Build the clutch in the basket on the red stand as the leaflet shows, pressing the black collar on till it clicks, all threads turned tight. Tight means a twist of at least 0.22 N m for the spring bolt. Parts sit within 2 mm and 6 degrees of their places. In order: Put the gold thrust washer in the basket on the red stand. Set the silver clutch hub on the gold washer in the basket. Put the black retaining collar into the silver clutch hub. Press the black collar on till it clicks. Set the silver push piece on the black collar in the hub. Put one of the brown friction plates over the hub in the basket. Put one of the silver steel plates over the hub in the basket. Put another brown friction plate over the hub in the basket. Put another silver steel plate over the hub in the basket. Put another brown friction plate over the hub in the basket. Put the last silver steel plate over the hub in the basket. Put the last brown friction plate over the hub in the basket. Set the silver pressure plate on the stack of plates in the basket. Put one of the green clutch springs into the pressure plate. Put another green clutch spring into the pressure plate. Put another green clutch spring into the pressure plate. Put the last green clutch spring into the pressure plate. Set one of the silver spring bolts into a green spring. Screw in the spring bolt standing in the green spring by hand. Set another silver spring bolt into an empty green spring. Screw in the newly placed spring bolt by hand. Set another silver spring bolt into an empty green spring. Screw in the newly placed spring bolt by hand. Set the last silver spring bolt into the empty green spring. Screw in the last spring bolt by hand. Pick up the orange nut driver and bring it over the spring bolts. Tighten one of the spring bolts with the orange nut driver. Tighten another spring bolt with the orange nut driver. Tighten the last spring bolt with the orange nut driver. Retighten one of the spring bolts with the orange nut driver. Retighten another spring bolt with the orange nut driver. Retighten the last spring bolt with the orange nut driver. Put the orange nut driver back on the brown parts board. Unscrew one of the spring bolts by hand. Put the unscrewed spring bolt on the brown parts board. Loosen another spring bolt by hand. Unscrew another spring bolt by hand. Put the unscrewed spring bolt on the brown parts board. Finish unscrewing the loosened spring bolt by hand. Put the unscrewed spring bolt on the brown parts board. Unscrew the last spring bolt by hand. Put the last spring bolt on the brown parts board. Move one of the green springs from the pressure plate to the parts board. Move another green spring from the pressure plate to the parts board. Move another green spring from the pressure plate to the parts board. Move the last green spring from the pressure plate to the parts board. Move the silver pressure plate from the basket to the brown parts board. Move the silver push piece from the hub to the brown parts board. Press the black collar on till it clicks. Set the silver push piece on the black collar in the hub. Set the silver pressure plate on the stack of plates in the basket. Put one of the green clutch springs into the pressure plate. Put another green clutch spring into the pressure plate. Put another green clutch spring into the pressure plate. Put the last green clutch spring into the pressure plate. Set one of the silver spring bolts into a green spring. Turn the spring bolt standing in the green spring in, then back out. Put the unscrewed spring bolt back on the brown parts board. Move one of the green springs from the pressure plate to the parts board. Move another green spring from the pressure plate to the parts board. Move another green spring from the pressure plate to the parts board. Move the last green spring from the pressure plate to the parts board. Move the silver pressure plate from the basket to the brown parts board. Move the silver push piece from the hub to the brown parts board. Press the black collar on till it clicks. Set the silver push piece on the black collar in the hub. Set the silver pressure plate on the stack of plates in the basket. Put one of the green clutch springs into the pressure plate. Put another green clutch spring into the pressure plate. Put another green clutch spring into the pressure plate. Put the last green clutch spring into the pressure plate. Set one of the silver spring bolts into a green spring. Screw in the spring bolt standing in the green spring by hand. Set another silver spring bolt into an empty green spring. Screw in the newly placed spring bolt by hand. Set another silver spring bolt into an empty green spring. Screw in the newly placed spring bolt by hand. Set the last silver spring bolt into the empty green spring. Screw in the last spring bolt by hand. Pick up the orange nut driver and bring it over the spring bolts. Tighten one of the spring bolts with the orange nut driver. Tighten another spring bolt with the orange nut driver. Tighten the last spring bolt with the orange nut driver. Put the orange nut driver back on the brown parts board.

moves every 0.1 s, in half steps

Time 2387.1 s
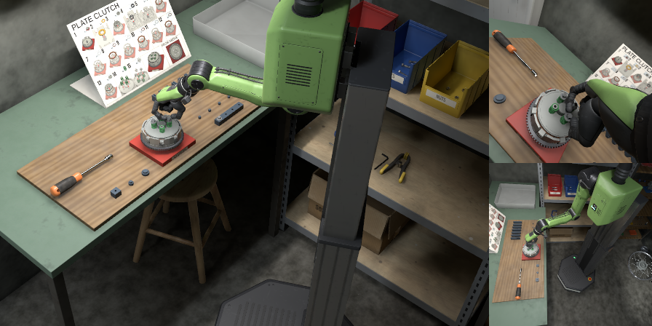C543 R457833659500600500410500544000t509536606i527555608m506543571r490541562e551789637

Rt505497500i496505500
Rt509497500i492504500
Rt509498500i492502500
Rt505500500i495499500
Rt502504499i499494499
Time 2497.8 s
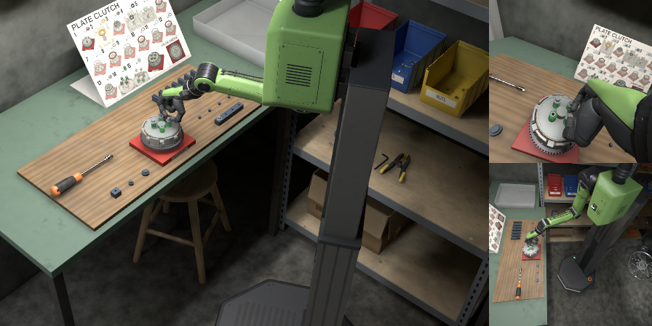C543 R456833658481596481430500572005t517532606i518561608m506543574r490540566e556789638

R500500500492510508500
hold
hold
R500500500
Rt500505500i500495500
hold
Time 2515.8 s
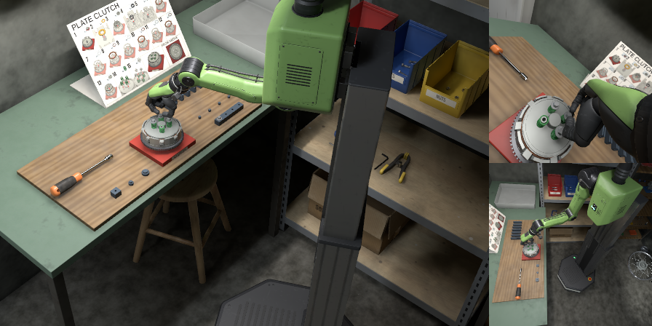C543 R450833664500600500412500548002t518534605i518558608m507544570r490541562e544789640

Rt501508498i501491497
Rt499507498i501491497
hold
Rt499507497i502492496
Rt498507497
Rt498508497
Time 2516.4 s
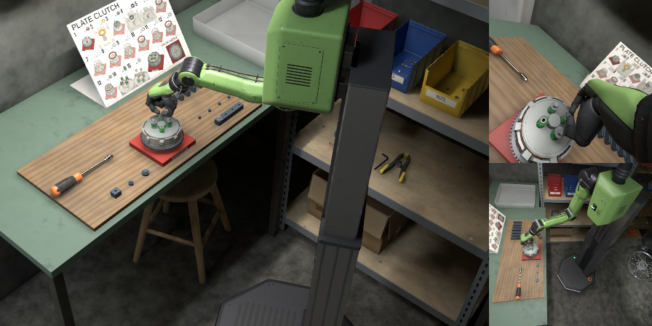C543 R450833664500600500412500548000t517535606i519556609m507544570r490541562e544789640

Ri502491496
Rt499509496
Ri501491496
Rt500509497
Rt497501500i502497499
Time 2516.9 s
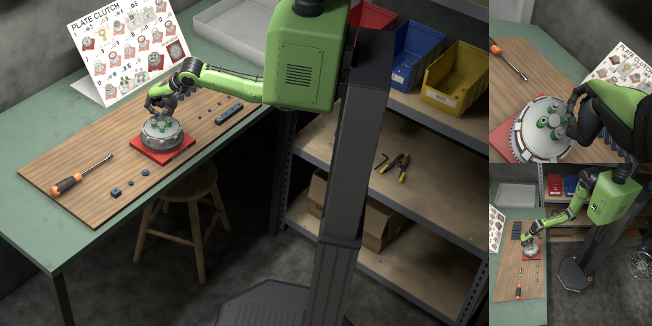C543 R450833664500600500412500548000t513536607i524555609m507544570r490541562e544789640

Rt495499500i503500499
Rt495498499i503502499
Rt499498499i501503499
Rt504497499i497504500
Rt508497500i493504500
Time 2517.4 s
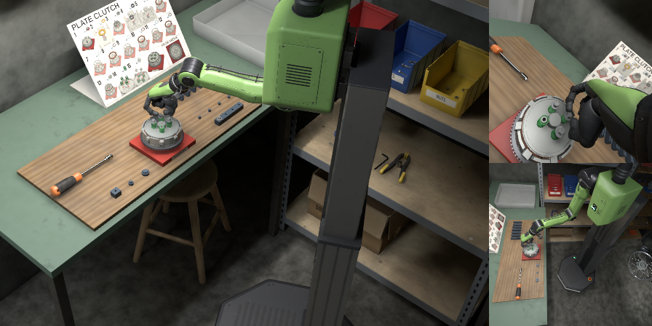C543 R450833664500600500412500548001t510535606i526557608m507544570r490541562e544789640

Rt509497500i492503500
Rt506500500i495500500
Rt503504499i499495499
Rt501507498i501491498
Rt500508498i501490497
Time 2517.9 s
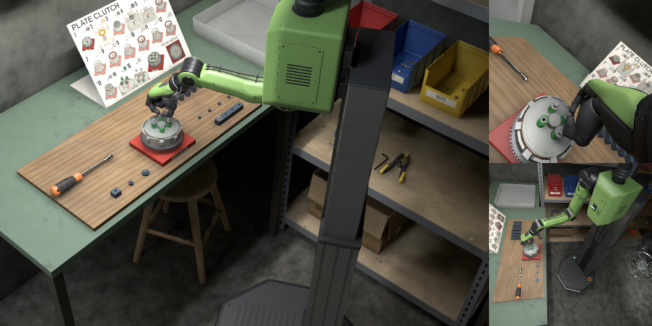C543 R450833664500600500412500548001t518535605i519556608m507544570r490541562e544789640

Rt499507498
Rt499507497
Rt498507497i502492496
Rt498508497
Ri503492496
Rt498509496i502491496
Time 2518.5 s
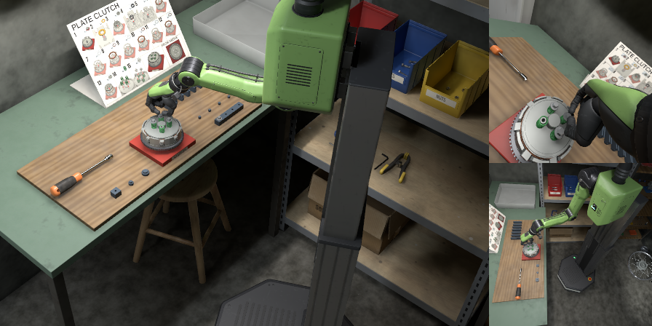C543 R450833664500600500412500548000t515536607i521555609m507544570r490541562e544789640

hold
hold
hold
Rt500505498i500495497
Rt497501499i503499498
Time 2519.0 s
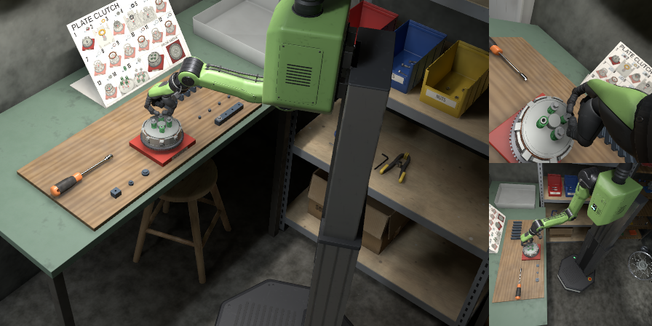C543 R450833664500600500412500548000t512537607i524554609m507544570r490541562e544789640

Rt495498499i504502499
Rt497498499
Rt502497500i499504500
Rt506497500i494504500
Rt508497500i492503500
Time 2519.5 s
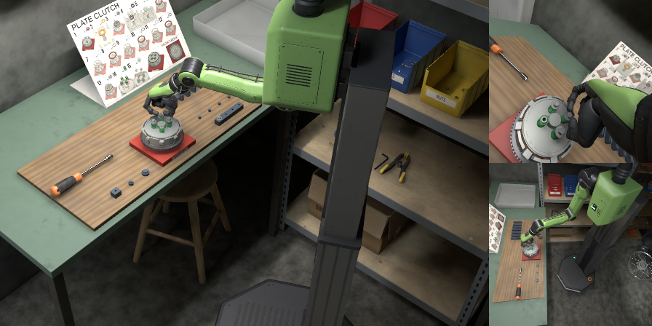C543 R450833664500600500412500548003t513534606i523559608m507544570r490541562e544789640

Rt499500500i501500500
Rt500500501i501501500m500499502r500499502
Rt502499501i497503500m500499504r500499504
Ri495503500
Rt503500500i496500500
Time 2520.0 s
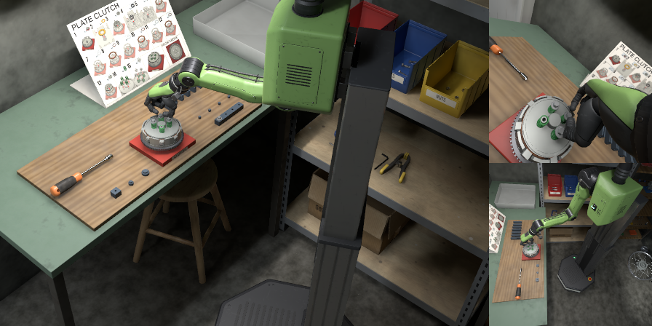C543 R450833664500600500412500548005t517532607i519562608m507543574r490540566e544789640

hold
R500498500
hold
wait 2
Rt500505500i500495500
hold
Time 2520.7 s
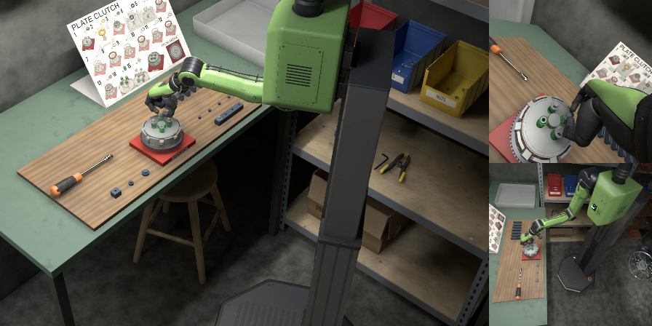C543 R450833664500600500412500548002t517534606i518560608m507543574r490540566e544789640

Ri500495500
Rt500498500
Rt501500498i501498498
Rt501503497i501496497m500500497r500500497
Rt501503498
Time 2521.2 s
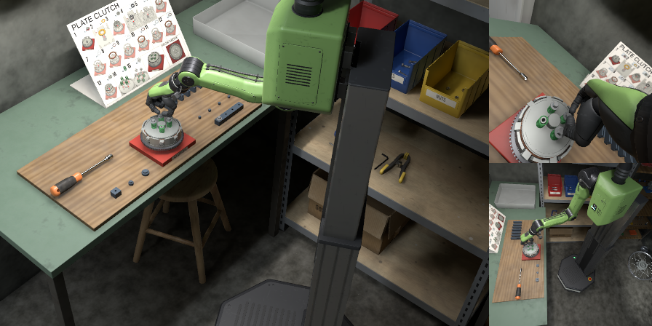C543 R450833664500600500412500548000t518535606i519556608m507543573r490540565e544789640

Rt501505498i501495498m500500497r500500497
Ri501494498m500500497r500500497
R500500500m500500497
Ri501494497m500500497r500500497
hold
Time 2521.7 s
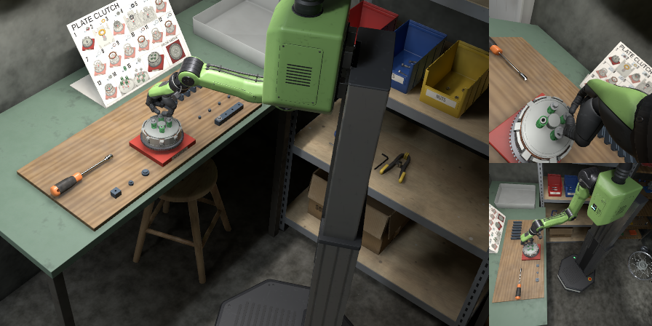C543 R450833664500600500412500548000t518535606i519556608m507544568r490540560e544789640

Rm500500497r500501497
hold
Rm500500497r500501498
hold
Rm500501498r500501498
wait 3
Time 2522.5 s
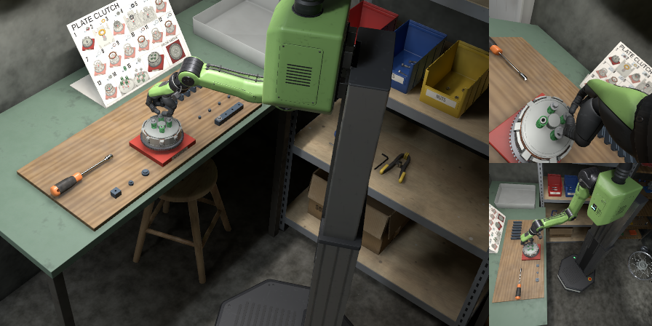C543 R450833664500600500412500548000t518535606i519556608m507545563r490542556e544789640

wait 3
Rt500503498i500498498m500500501r500500501
Rt500498500i500504500m500500502r500499502
Ri500505500m500500503r500499503
Rt501497500m500500503
Rt502498500i499502500r500500502
Rm500500502
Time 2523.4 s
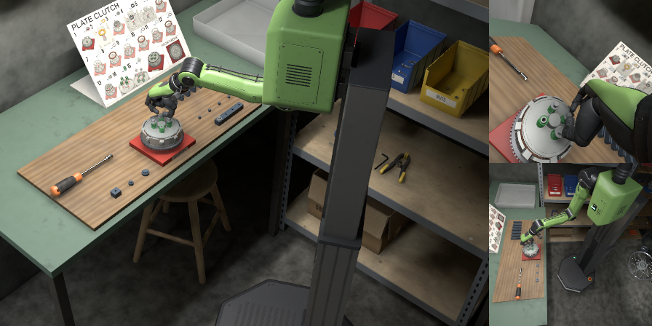C543 R450833664500600500412500548005t519532606i518560608m507545567r490541559e544789640

Rt502500500i500499500r500500502
Rt501503500i500496500m500500502
Rt500506498i501492498
Rt500509497i501490497
Rt498507498
hold
Ri502493496m500500501r500500501
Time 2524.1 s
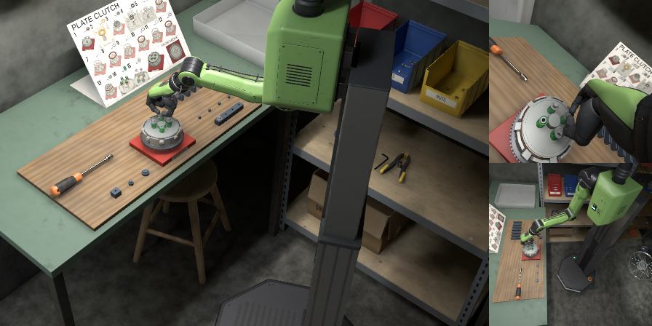C543 R450833664500600500412500548000t518535607i518556609m507544569r490541561e544789640

Rt498507496i502492496
Rt498508496i503492496
Rt497508496
Rt498509496
Rt499509497i500491496
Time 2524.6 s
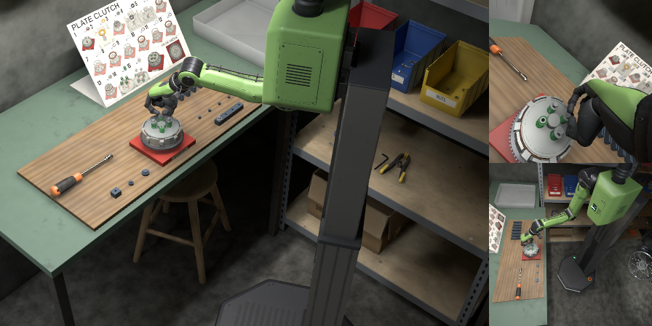C543 R450833664500600500412500548000t513537607i523555609m507544570r490541562e544789640

hold
Rt497501500i502498500
Rt496498500i502502500
Ri502503500
Rt500497500i500505500
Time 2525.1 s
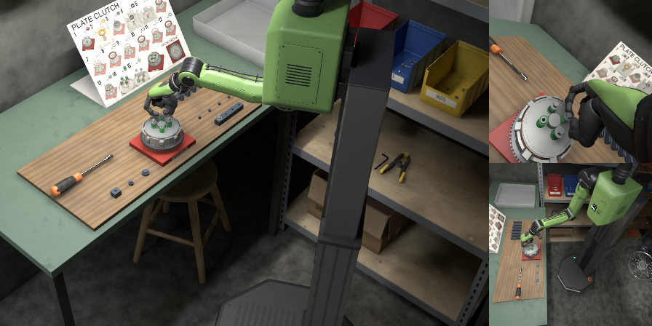C543 R450833664500600500412500548000t509536607i528556609m507544570r490541562e544789640

Rt505497499i495505499
Rt509497499i491504499
Rt509497500i492502500
Rt506500500i496498500
Rt503504499i500494499
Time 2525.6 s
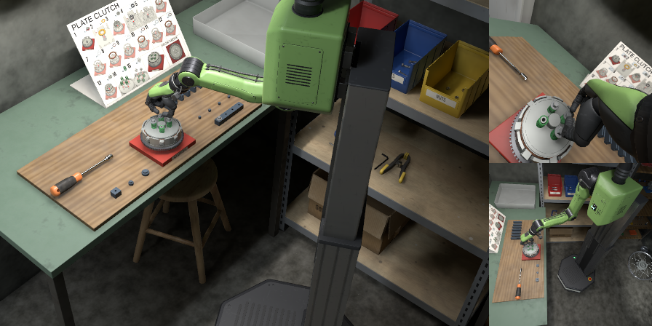C543 R450833664500600500412500548004t519533606i518559608m507544570r490541562e544789640

Rt501508498i502490498
Rt499508498i502491498
Rt498507498i501493497
hold
Rt498508497i501493496
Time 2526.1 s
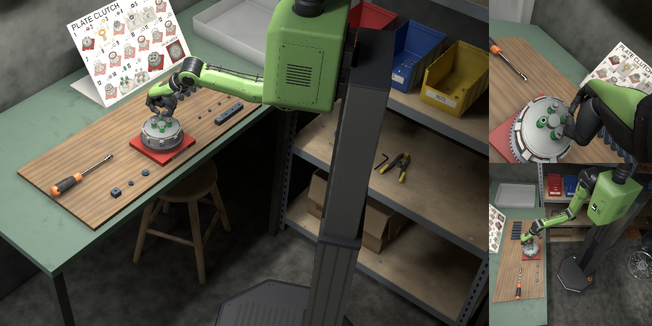C543 R450833664500600500412500548000t518535607i519556609m507544570r490541562e544789640

Rt498508496i502492496
Rt498508496
Rt499509496
Rt499509497i500492496
hold
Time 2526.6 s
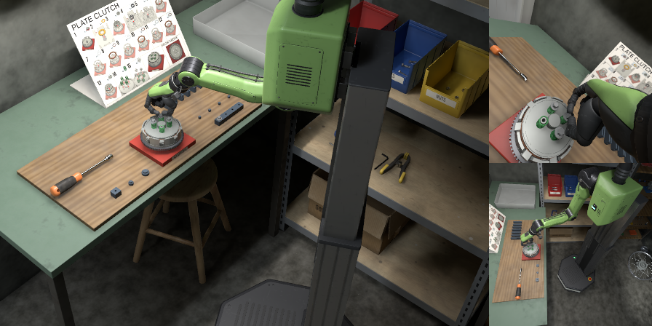C543 R450833664500600500412500548000t514537607i524554609m507544570r490541562e544789640

Rt496502499i502498499
Rt496499499i502501499
Rt496498499i503503499
Rt498497500i502503500
Rt503497500i498504500
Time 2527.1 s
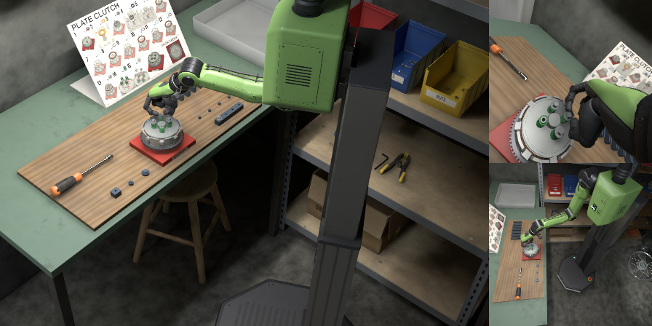C543 R450833664500600500412500548000t509535606i528557608m507544570r490541562e544789640

Rt508497500i493504500
Rt510497500i491503500
Rt508499500i494500500
Rt504503499i498496499
Rt501507498i501492498
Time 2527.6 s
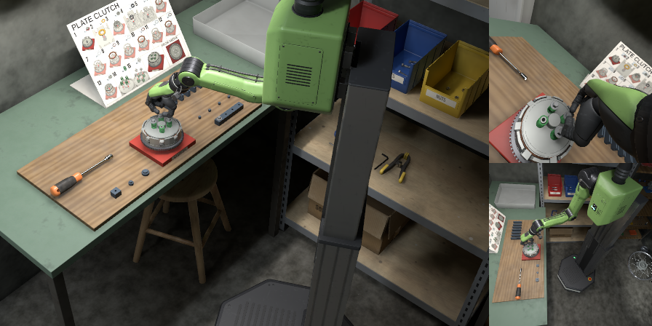C543 R450833664500600500412500548002t520534606i519557608m507544570r490541562e544789640

Rt500509497i501490497
Rt498507498
hold
Rt498507497i502493497
Rt498508496
Rt498508496i503492496
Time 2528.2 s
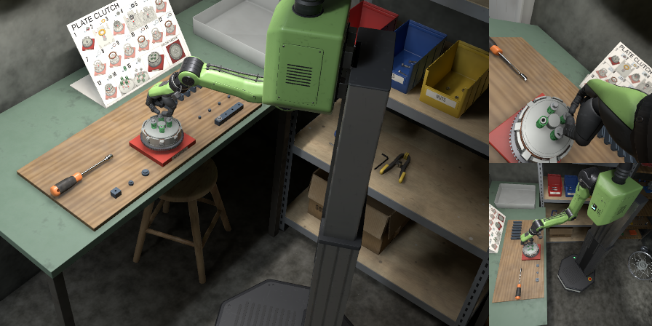C543 R450833664500600500412500548000t517535607i520556609m507544570r490541562e544789640

Rt498508496
Rt498509496i501491496
hold
hold
Rt496501499i502499499
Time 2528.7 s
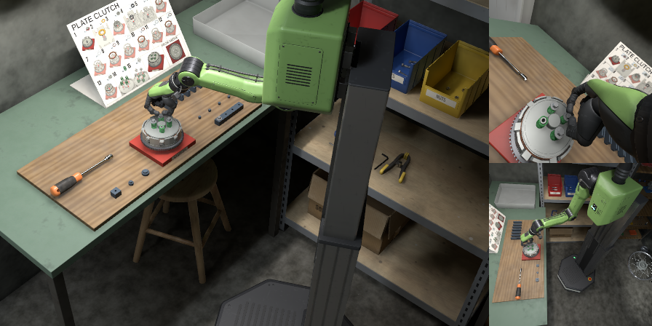C543 R450833664500600500412500548000t513536607i524554609m507544570r490541562e544789640

Rt495499499i504502499
Rt496498499
Rt501497500i500504500
Rt506497500i494504500
Rt510497500i491504500
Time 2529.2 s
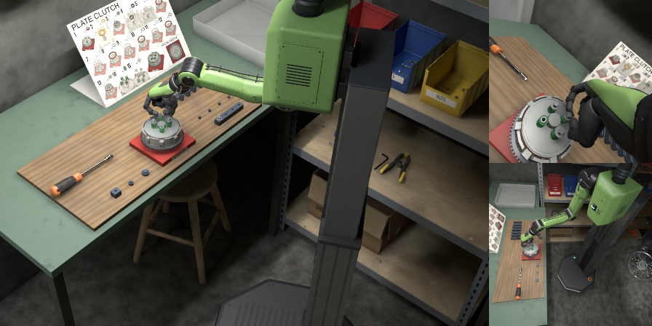C543 R450833664500600500412500548002t511534606i525558608m507544570r490541562e544789640

Rt509498500i493502500
Rt505501500i496498500
Rt502505499i500493499
Rt500508498i501490498
Rt499507498i502492497
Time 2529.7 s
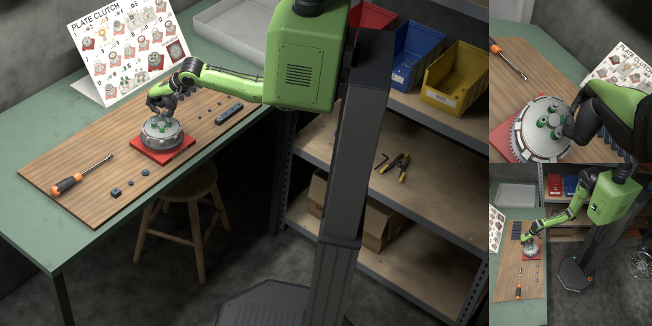C543 R450833664500600500412500548000t519535606i519556609m507544570r490541562e544789640

Ri501493497
Rt498507497
Ri502492496
Rt498508496
Rt497508496
Rt497509496i501491496
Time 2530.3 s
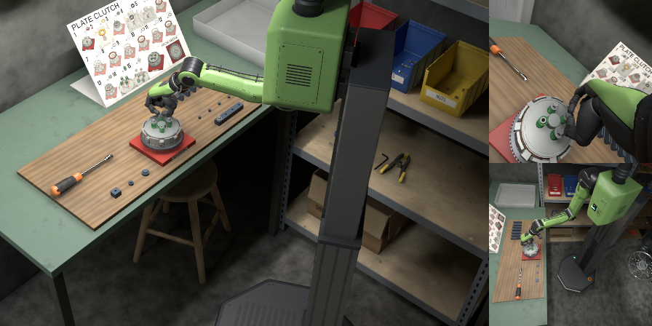C543 R450833664500600500412500548000t516536607i522556609m507544570r490541562e544789640

hold
Rt500509497
Rt497501499i501499499
Rt496499499i503501499
Rt495498499i503503499
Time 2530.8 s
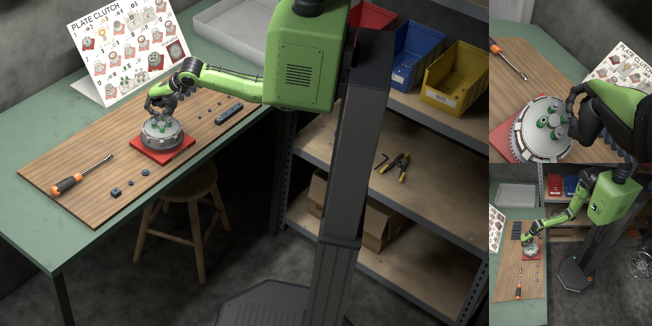C543 R450833664500600500412500548000t510537606i526554608m507544570r490541562e544789640

Rt499497500i501504500
Rt504497500i496504500
Rt509497500i492504500
Rt510498500i492502500
Rt507500500i495499500
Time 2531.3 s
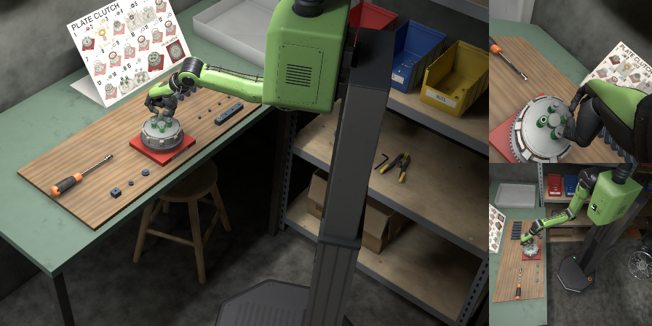C543 R450833664500600500412500548004t518533606i519560608m507544570r490541562e544789640

Rt503503499i499495499
Rt501507498i501491498
Rt500508498i501491498
Rt498507498i501493497
hold
Rt498507497i502493496
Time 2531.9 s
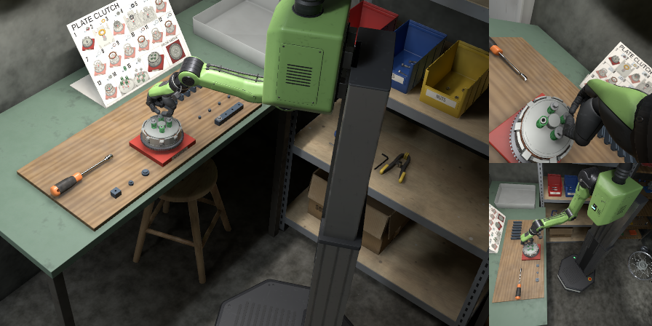C543 R450833664500600500412500548000t518535607i518556609m507544570r490541562e544789640

Rt498508496
Rt498508496i503492496
Rt498509496
Rt498509496
Ri499491496
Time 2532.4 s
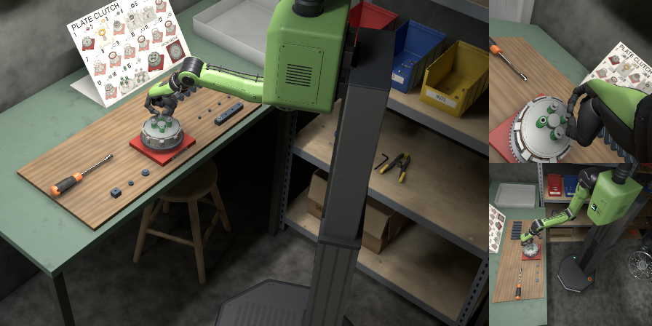C543 R450833664500600500412500548000t513536607i523555609m507544570r490541562e544789640

Rt501509497
Rt497500500i503500500
Rt496498500i504503500
Rt497497499i503503499
Rt502497500i499504500
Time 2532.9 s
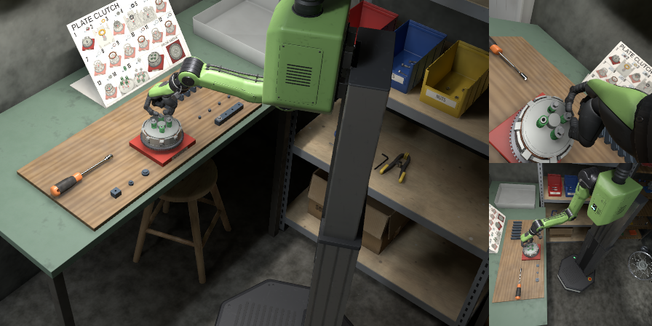C543 R450833664500600500412500548000t509536607i528556609m507544570r490541562e544789640

Rt507497500i493504500
Rt510497500i490503500
Rt508499500i493501500
Rt504502499i497497499
Rt502506498i501492498
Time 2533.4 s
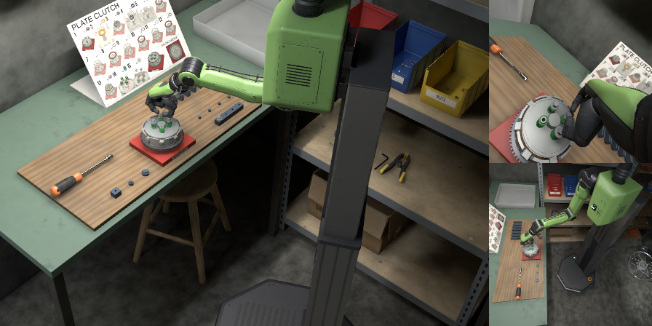C543 R450833664500600500412500548003t519533606i518559608m507544570r490541562e544789640

Rt501508497i502490497
Rt499507498
hold
Rt498507497i501493496
Rt498507497
Rt497508496i502492496
Ri503492496
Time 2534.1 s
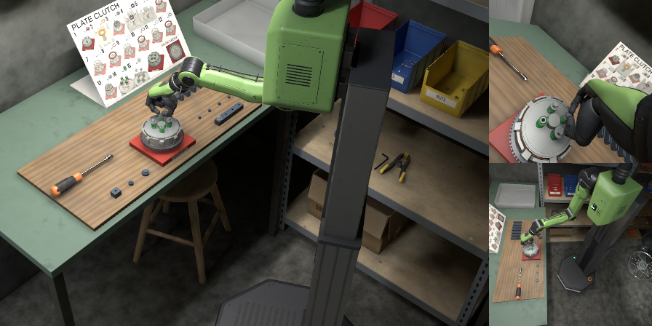C543 R450833664500600500412500548000t516536607i520556609m507544570r490541562e544789640

Rt498509496
Ri500491496
Rt500509497
Rt497501500i502498500
Rt495499499i504501499
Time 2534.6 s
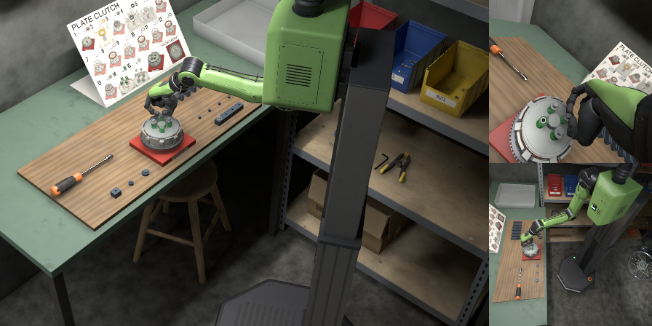C543 R450833664500600500412500548000t512537607i525554609m507544570r490541562e544789640

Rt496498499i504502499
Rt500497500i501504500
Rt505497500i495505500
Rt509497500i491504500
Rt510498500i492502500
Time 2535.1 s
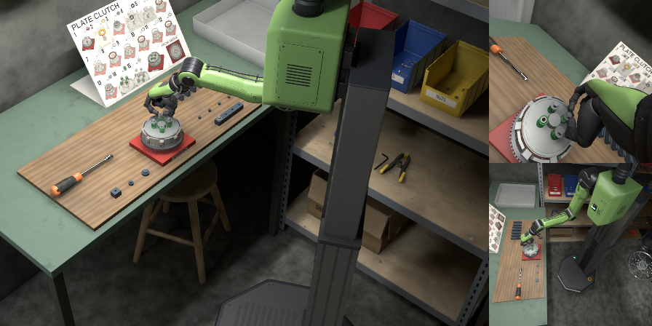C543 R450833664500600500412500548004t516533606i521560608m507544570r490541562e544789640

Rt506500500i496498500
Rt502504499i499494499
Rt500508497i501491497
Rt498508498i501491497
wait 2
Rt499507496i502493496
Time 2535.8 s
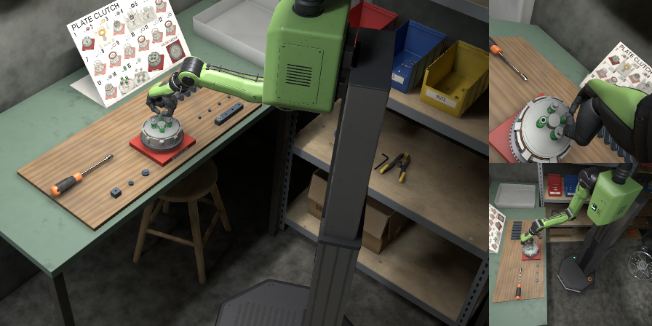C543 R450833664500600500412500548000t518535607i518556609m507544570r490541562e544789640

Rt498508496
Ri503492496
Rt498509496
Rt498509496
Ri500491496
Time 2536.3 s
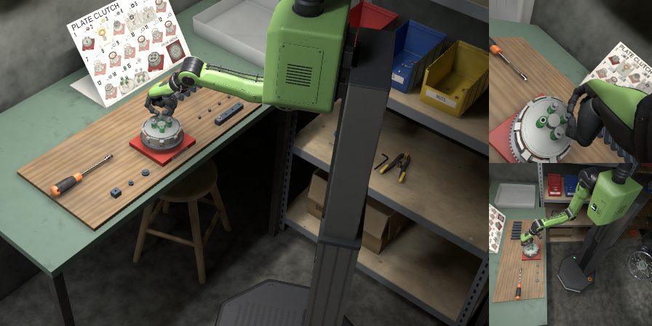C543 R450833664500600500412500548000t513536607i523555609m507544570r490541562e544789640

Rt497502499i502497499
Rt497499500i503500500
Rt496498500i502503500
Rt499497500i502504500
Rt504497500i498505500
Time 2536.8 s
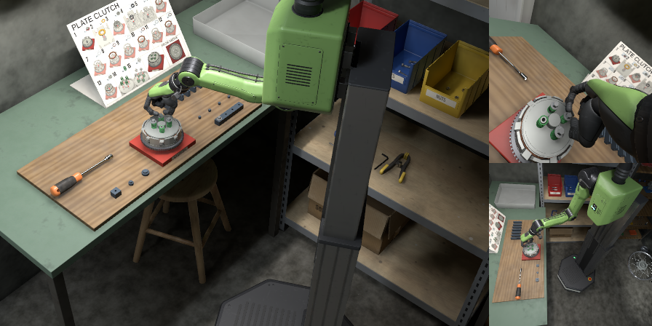C543 R450833664500600500412500548000t508536606i527556609m507544570r490541562e544789640

Rt508497500i493504500
Rt510497500i491503500
Rt507499500i494500500
Rt504503499i498496499
Rt501507498i501491497
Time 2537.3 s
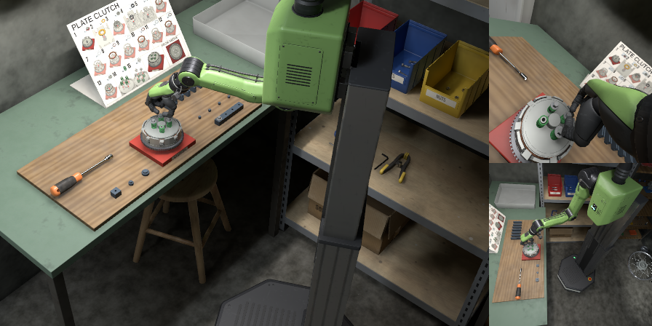C543 R450833664500600500412500548003t519533606i518559608m507544570r490541562e544789640

Rt500509498i501490497
Rt498507498
hold
Rt498507497i502493496
Rt498507496i502492496
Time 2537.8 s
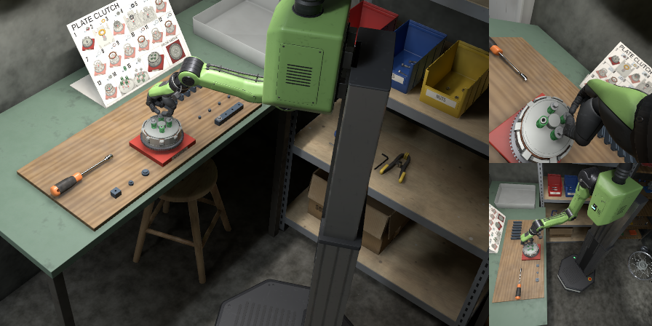C543 R450833664500600500412500548000t518535607i519556609m507544570r490541562e544789640

Rt498508496i503492496
Rt498508496
Rt498509496i502491496
hold
Rt500509497
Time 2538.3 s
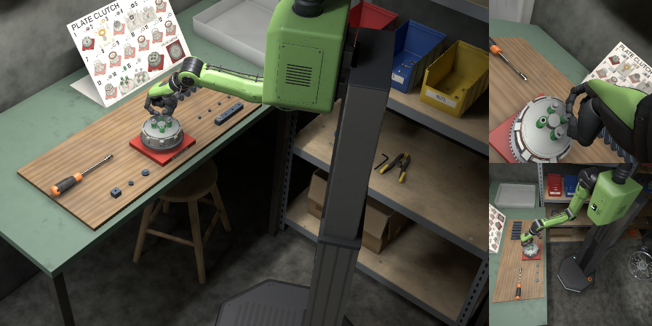C543 R450833664500600500412500548000t512537606i526554609m507544570r490541562e544789640

Rt498500500i501500499
Rt496498500i502503500
Rt497497500
Rt501497500i500504500
Rt507497500i495504500
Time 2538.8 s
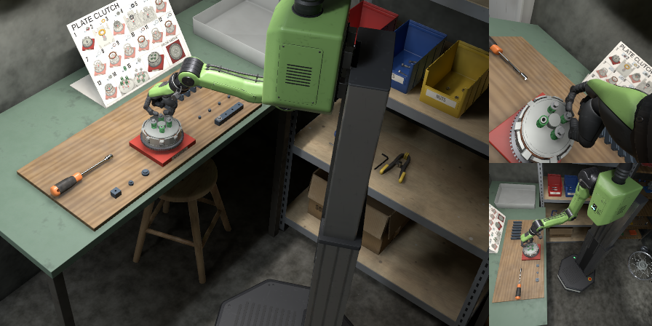C543 R450833664500600500412500548001t510535606i527557608m507544570r490541562e544789640

Rt510497500i491504500
Rt509498500
Rt505501499i496498499
Rt502505498i500493498
Rt500508497i501490497
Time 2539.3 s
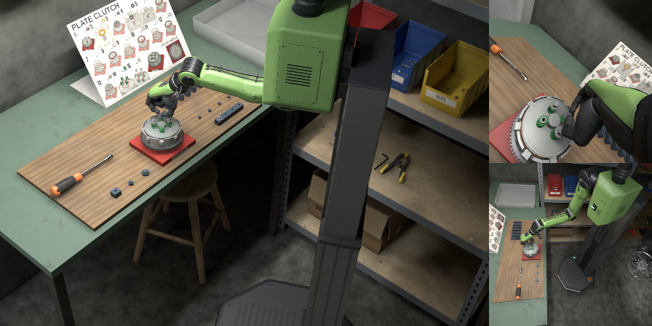C543 R450833664500600500412500548001t520535606i519556608m507544570r490541562e544789640

Rt498507498i501491497
Rt498507498
hold
Rt498508497i502493497
hold
Rt498508496i503492496
Rt498509496
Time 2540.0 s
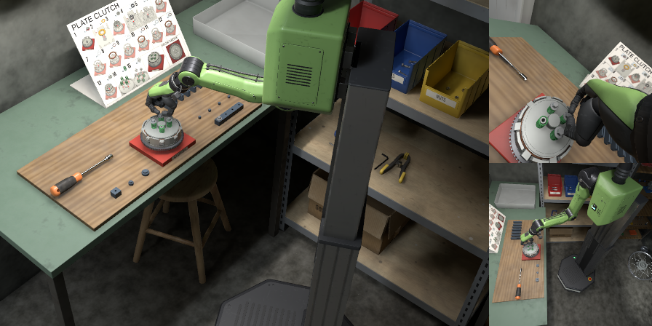C543 R450833664500600500412500548000t516535607i521556609m507544570r490541562e544789640

Ri501491496
Rt500509497
Rt497501500i502498500
Rt495499500i503501500
Rt495498499i503503499
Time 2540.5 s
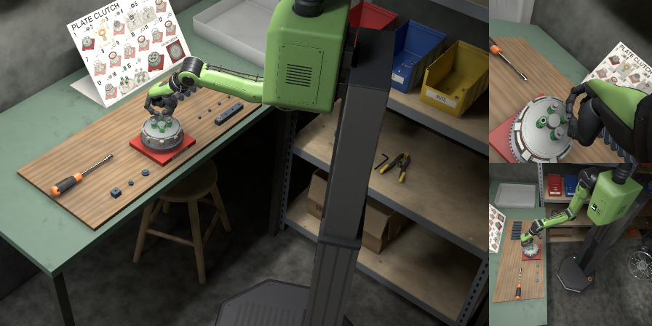C543 R450833664500600500412500548000t510537607i526554609m507544570r490541562e544789640

Rt499497499
Rt505497500i497504500
Rt509497500i492504500
Rt510498500i491503500
Rt507500500i495500500
